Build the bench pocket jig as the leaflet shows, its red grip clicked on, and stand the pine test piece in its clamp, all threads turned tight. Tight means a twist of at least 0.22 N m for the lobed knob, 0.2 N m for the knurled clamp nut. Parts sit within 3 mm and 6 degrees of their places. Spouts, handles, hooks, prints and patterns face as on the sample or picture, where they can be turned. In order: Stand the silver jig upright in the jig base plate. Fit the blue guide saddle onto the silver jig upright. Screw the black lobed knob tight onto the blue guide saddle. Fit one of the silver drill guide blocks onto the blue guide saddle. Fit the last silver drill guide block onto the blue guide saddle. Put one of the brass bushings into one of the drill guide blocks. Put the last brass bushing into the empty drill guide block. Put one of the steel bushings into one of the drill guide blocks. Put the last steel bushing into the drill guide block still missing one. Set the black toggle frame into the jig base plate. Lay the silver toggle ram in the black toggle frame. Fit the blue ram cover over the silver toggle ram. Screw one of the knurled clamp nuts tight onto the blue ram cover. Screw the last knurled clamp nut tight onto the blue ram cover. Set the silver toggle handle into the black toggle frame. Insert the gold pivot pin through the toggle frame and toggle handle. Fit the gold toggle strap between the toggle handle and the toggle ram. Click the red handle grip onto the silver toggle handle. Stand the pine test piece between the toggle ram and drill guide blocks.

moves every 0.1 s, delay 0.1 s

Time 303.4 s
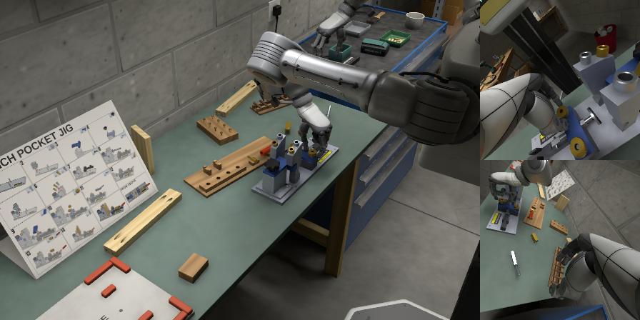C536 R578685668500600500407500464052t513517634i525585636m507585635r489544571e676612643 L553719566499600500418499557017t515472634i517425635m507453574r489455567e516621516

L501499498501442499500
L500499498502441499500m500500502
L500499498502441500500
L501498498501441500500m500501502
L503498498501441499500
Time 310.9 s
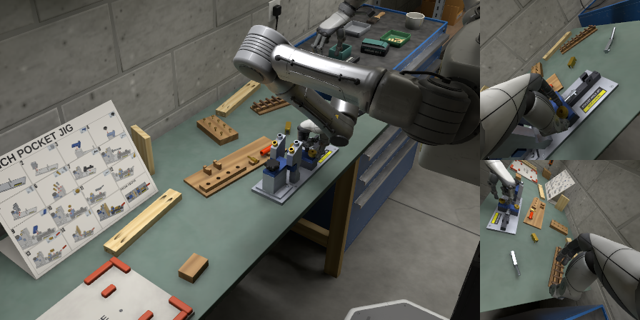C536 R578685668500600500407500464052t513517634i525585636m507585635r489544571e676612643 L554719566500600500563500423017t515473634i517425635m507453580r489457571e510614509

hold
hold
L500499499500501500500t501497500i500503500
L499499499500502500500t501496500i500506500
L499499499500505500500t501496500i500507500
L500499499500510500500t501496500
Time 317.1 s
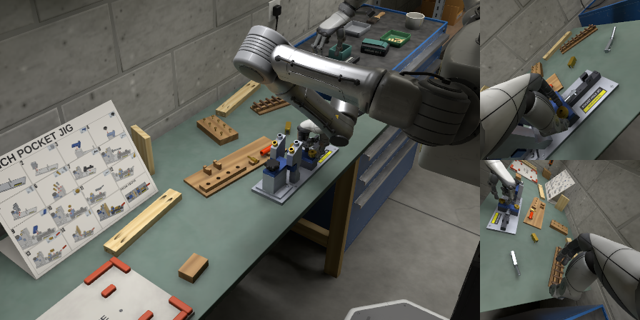C536 R578685668500600500407500464052t513517634i525585636m507585635r489544571e676612643 L553719566500600500563500423017t515473634i516426636m507453580r489456571e511614509

hold
L500499499500501500500t500498501i500504500
L500499499500502500500t501495501i500506500
L501499498500505500500t501496500i500506500
L501499498500510500500t501495500i500506500
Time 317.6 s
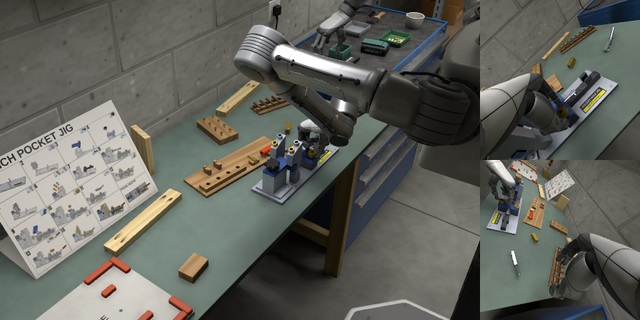C536 R578685668500600500407500464052t513517634i525585636m507585635r489544571e676612643 L553719566500600500562500422013t515471635i516429636m507453580r489456571e511614509

L500499498500518500500t500498499i500503499
L500500499500528500500t501491498i502510497m500500499r500500499e490492484
L500500499500541500500t502484495i503517494m500500496r500500497e487488478
L500499499500552499500t502479493i503521493
L500499498500557499500t502479493i503519493m500500497r500500497e485495472
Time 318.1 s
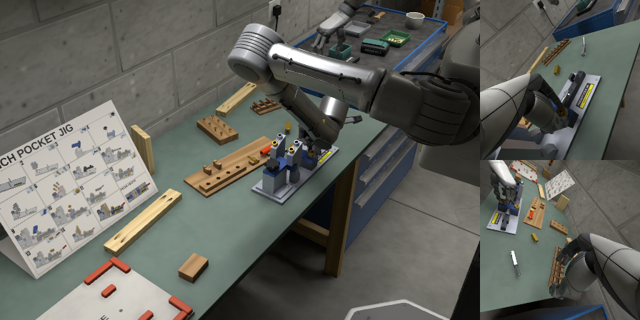C536 R578685668500600500407500464052t513517634i525585636m507585635r489544571e676612643 L554719566499600500525500403010t515468634i517432635m507453578r489456570e507610502

L500499498500558499500t502479493i503518494m500500497r500500497
L500499499500559499500t502480494m500500497r500500497
L499499499500559499500t502480494m500500497r500500497
L499499499500558499500t502480494m500500497r500499497
L499499500499558499500t502479493m500500497r500499497
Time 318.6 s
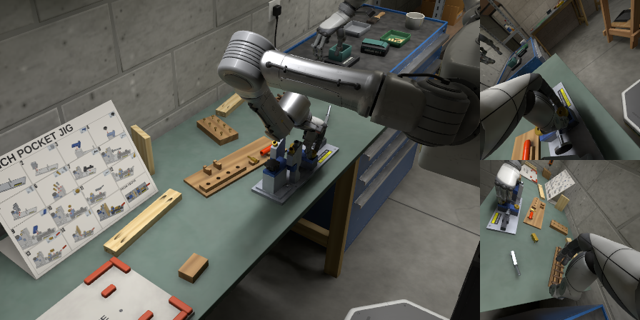C536 R578685668500600500407500464052t513517634i525585636m507585635r489544571e676612643 L554720566499600500429499430009t516468634i516433635m507453573r489456565e502612494

L499499500499558500500t502480493m500500497
L500499500500558500500t502480493i503519493m500500497r500499498
L500499500500558500500t502480494m500499498
L501499501499559500500t502481494m500499498r500499499
L501499501499558501500t501481494m500499499r500499499
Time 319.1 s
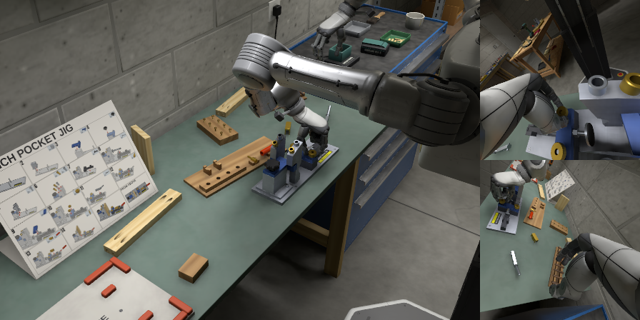C536 R578685668500600500407500464052t513517634i525585636m507585635r489544571e676612643 L553720566500600501404500527009t516467634i516432635m507452569r489455561e511618510

L502499500499558501500t501481494
L502499500500559501500t501481494e536505534
L502499500500559501500t501481494
L502499500500558501500t501481494
L502499500500556501500t501481494
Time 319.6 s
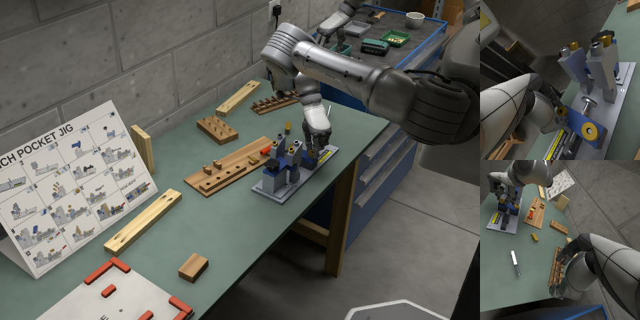C536 R578685668500600500407500464052t513517634i525585636m507585635r489544571e676611643 L553720566501600501476500597009t516467634i516431635m507452568r489454560e528619528

L502499500500547501500t501481494
L502499500500534501500t501481494
L502499499500519501500t501481494
Lt501481494
Lt501481494
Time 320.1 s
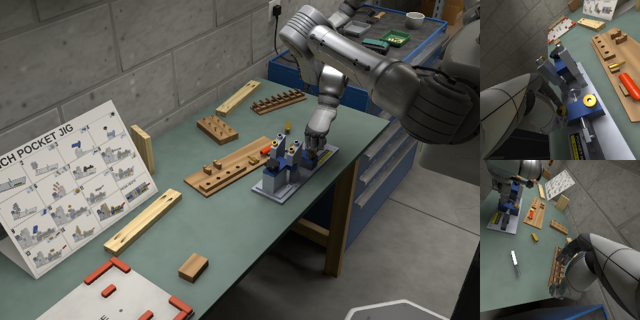C536 R578685668500600500407500464052t513517634i525585636m507585635r489544571e676611643 L553720566500600500545500589009t516466634i516431635m507452568r489454560e538612534

Lt501481494
Lt501486496i503516495
L502499499500497500500t500495499i501505499
L502499499500493500500t500501500i500499500
L501499499500484500500
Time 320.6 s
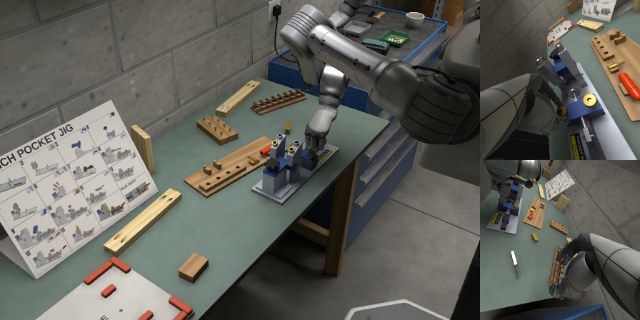C536 R578685668500600500407500464052t513517634i525585636m507585635r489544571e676611643 L553720566500600499544501590010t516467634i517430636m507452568r489454560e538612535

L501499499501474500500t500501500
L500500499501460500500t500501500i500500499
L500500498501448500500t500503500i500498500
L499499498500443499500t499504500i500498500e472518479
L499499498501442499500i500498500m500500501r500501501
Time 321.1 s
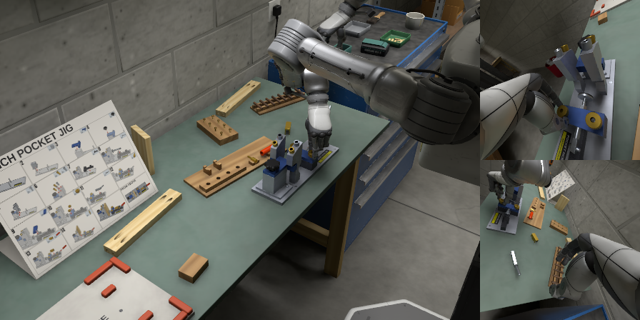C536 R578685668500600500407500464052t513517634i525585636m507585635r489544571e676611643 L554720566499600500479500598014t515470634i516427635m507452568r489454560e531618530

L500499498501441499500m500501506r500502505
L500499498501441499500t500501500r500503507
L500499498501441499500m500500506r500502507
L500499498501441499500m499499504r500500506
L500499498501441499500m499499504r500500504e470495455
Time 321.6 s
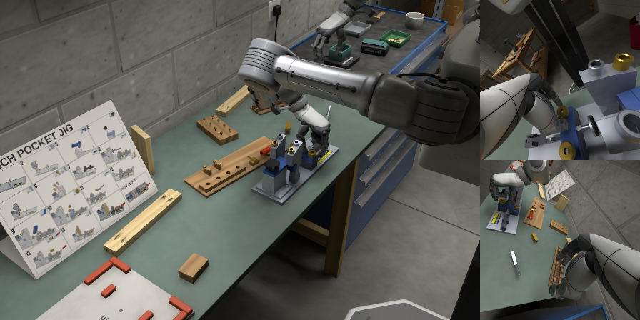C536 R578685668500600500407500464052t513517634i525585636m507585635r489544571e676611643 L553720566499600500408499539017t515472634i516426635m507453574r489457567e513622512

L501499498501441500500
L501499498501441500500m500500502
L502498498502441500500m500500502
L502498498502442500500
L502498498502442500500m500500502
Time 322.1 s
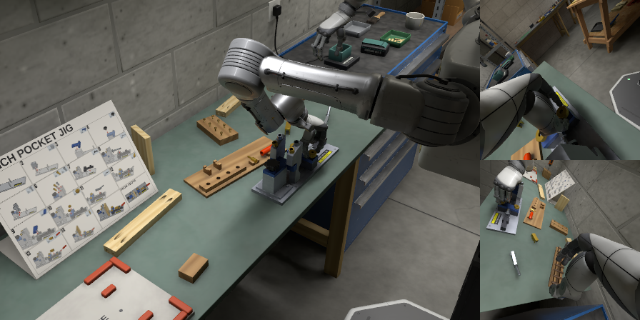C536 R578685668500600500407500464052t513517634i525585636m507585635r489544571e676612643 L553720566499600499421499438018t515472634i516425635m507452578r489457571e502615494

L502498499502441500500m500501501
L501498499501441500500m500501501
L500499498501441501500e514507525
L500500496500443502500
L501500495499454502500e516516526
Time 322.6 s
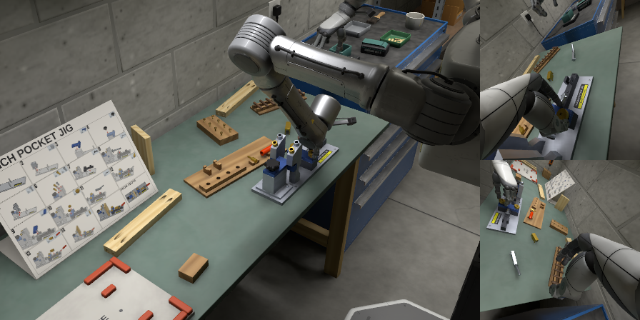C536 R578685668500600500407500464052t513517634i525585636m507585635r489544571e676612643 L554719566502600500527500404018t515473634i516425635m507453580r489457571e508606503

L501499496500467502500e511515518
L502499498500482502500e506512510
hold
hold
hold
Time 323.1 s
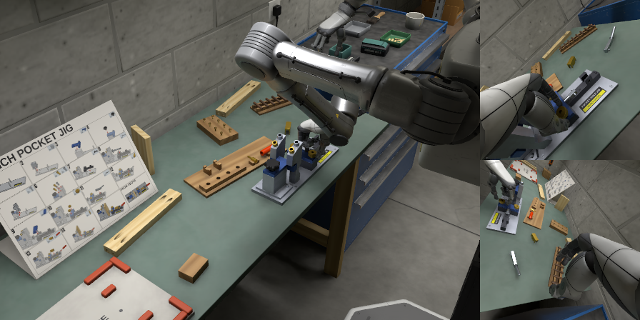C536 R578685668500600500407500464052t513517634i525585636m507585635r489544571e676611643 L554720566500600500563499423017t515473634i516425635m507453580r489457571e511613510

Lt500499500i500502500
L500499499501502500500t501495500i500505500
L500499498501506500500t501496500i500508500
L500499498500510500500t501496500i500505500
L500499498500518500500t501497500i500500499
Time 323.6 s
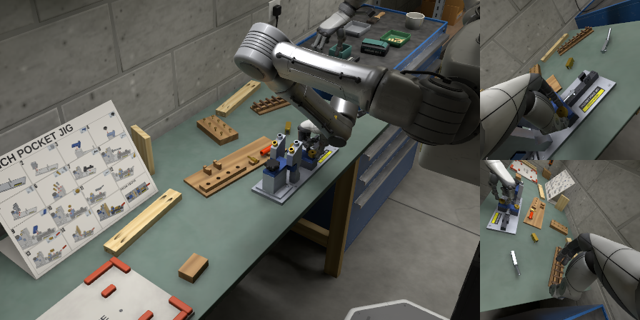C536 R578685668500600500407500464052t513517634i525585636m507585635r489544571e676611643 L554720566500600500559500419012t515469634i516429636m507453580r489457571e511613509

L500499499500528500500t500497499i501506498e491491485
L500499499500541500500t501490497i502514496m500500497r500499498
L499499499500552500500t502482494i503519494r500500497e485490473
L499499498500557500500t502480494i503518494m500500496r500500497
L499499498500559499500t502480494i502516495m500500497r500500497
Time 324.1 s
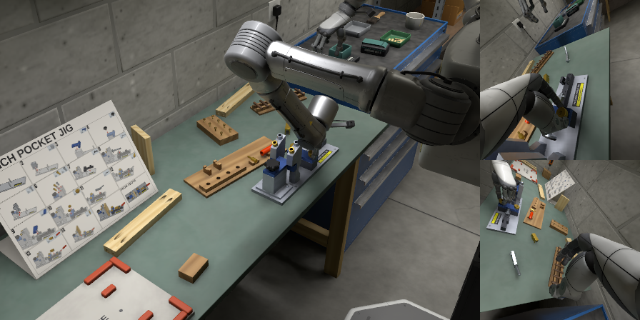C536 R578685668500600500407500464052t513517634i525585636m507585635r489544571e676611643 L554720566499600500495500400009t515469634i517433635m507453577r489456569e506608500

L499499498500559499500t502480494m500500497r500500497
L498499499500558499500t502480494m500500497r500500497
L498499500500558500500t502481494m500500497r500499497
L498500500499558500500t502481494i503517494m500500497r500499497
L499500501499558500500t502481494m500500497r500499497
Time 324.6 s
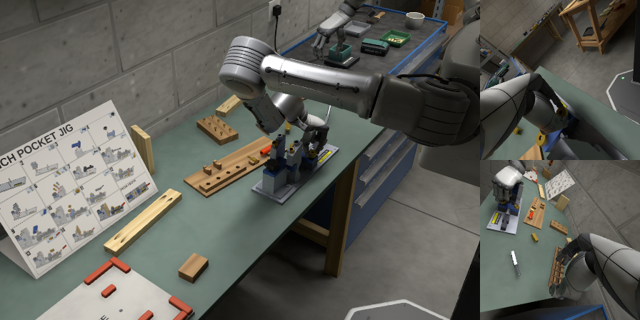C536 R578685668500600500407500464052t513517634i525585636m507585635r489544571e676611643 L554720565499600501411499455009t516468634i517432635m507453572r489456564e502614495

L499499501499558500500t502482494m500500497
L500499501499558500500t502482494m500499497r500499498
L500499501499558500500t502482494
L501499501499558501500t502482495m500499499r500498499
L502499501500558501500t502483495
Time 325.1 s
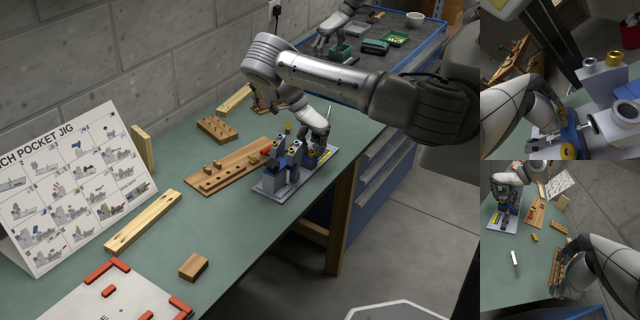C536 R577685668500600500407500464052t513517634i525585636m507585635r489544571e676611643 L553720565501600500416500555009t516467633i517432635m507452568r489454560e514620514

L502499501500559501500t502483495
L502499501500559501500t502483494
L503500500499559501500t502483494e532495526
L503500500499556501500t502483495
L503499500500547501500t502483495
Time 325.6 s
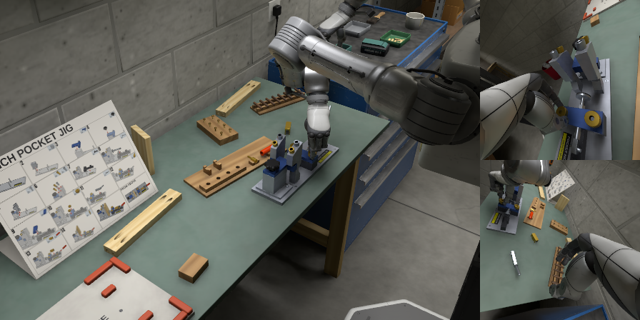C536 R578685668500600500407500464052t513517634i525585636m507585635r489544571e676611643 L553720566501600500506500600009t516467633i517432635m507452568r489453560e532617530

L503499499500534501500t502483495
L503499499500519501500t502483495
Lt502483495
Lt502483495
Lt502483495
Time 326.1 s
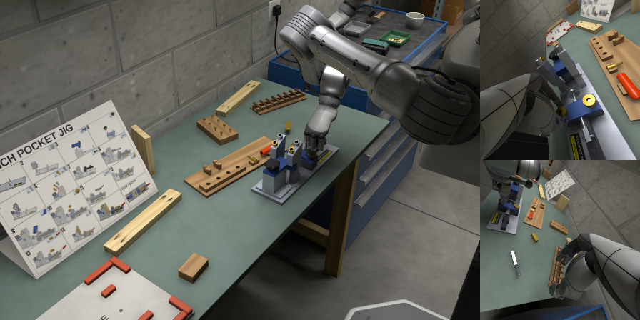C536 R578685668500600500407500464052t513517634i525585636m507585635r489544571e676611643 L553720566499600500546501589009t516467634i517432635m507452568r489453560e538612535

Lt501487496i502514496
L503499499501497499500t500496499i500505499
L503499499501493499500t500501500i500499500
L502500498500484499500
L502500498500474500500t500501500
L501500499501460500500t500501500i500500499
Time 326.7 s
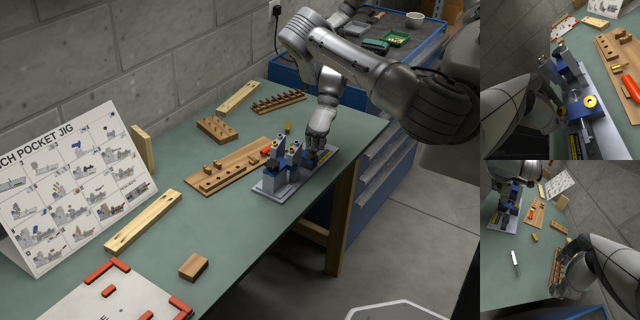C536 R578685668500600500407500464052t513517634i525585636m507585635r489544571e676611643 L553720566500600500536500593012t516468634i517429636m507452568r489453560e537614534

L500500499501449500500t499503500i500498500
L499499498501443499500
L499499498501442499500i500499500
L500499498501442499500m500501503r500501503
L500499498501442499500t500501500i500499500m500501506r500501505e466505465
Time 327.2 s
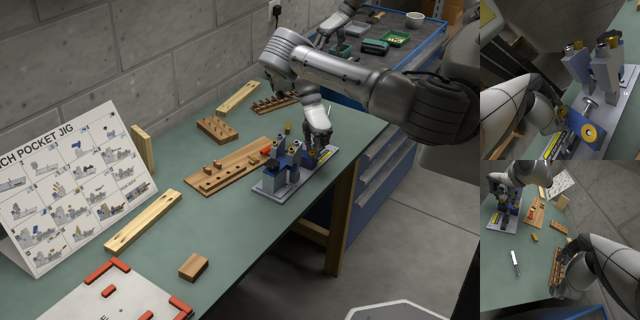C536 R578685668500600500407500464052t513517634i525585636m507585635r489544571e676611643 L553720566499600500450499587016t515471634i517427635m507452568r489453560e524622524

L500499498501442499500m500500506r500501506
L500499498501442499500m500500507r500501506
L500499498501442499500t500501500m500500506r500502505
L500499498501441499500m500501504r500502504
L501499498502441499500m500500502
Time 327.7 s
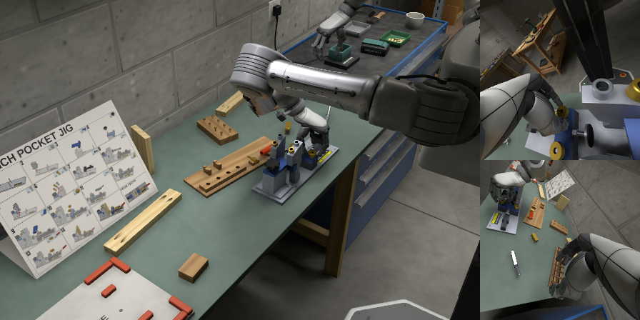C536 R578685668500600500407500464052t513517634i525585636m507585635r489544571e676612643 L553720566499600499400499500017t515472634i517426635m507453577r489455569e507622503

L502498498502442500500i499500500m500500502
L502498498502443500500
L502498499502442499500
L502498499502441499500
L501498499501441500500
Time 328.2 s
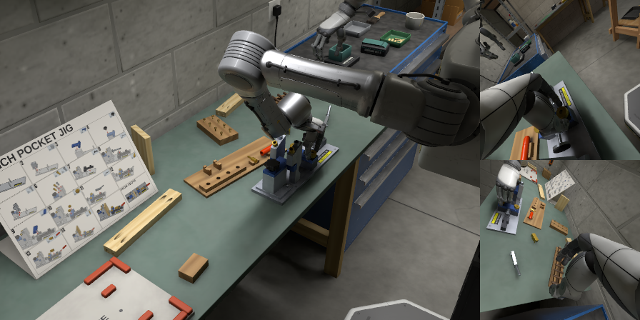C536 R578685668500600500407500464052t513517634i525585636m507585635r489544571e676612643 L554720566500600499450500413017t515473634i516426635m507453580r489457571e503609495

L500499498501442501500e512507522
L500499497500442502500
L500500495499442502500
L500500497500444502500e515530526
L502500497500454502500e511535518
